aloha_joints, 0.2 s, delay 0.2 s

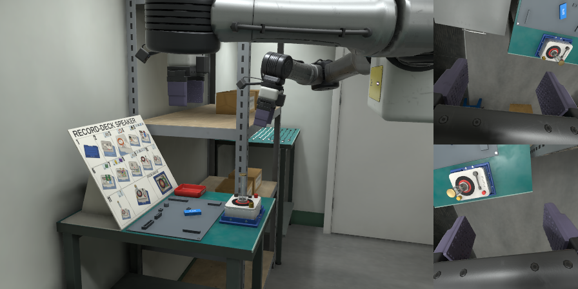R joints 61 66 -67 139 69 -91 70, 375 -264 269, 21 2 -98, 0 -100 -2, 94. L joints 89 32 -82 107 92 -97 75, 487 102 355, 0 0 -100, 0 -100 0, 94. Torso joints 431. Base. Camera 185 886 410, 28 -94 -18, -96 -29 1
[1.562, 0.557, -1.436, 1.867, 1.602, -1.697, 1.311, 1.00, 1.059, 1.147, -1.161, 2.435, 1.203, -1.593, 1.223, 1.00, 0.431, 0.000, 0.000, 0.000]

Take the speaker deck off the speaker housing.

[1.563, 0.557, -1.436, 1.866, 1.602, -1.698, 1.311, 1.00, 1.060, 1.147, -1.160, 2.434, 1.204, -1.593, 1.222, 1.00, 0.431, 0.000, -0.024, -0.114]
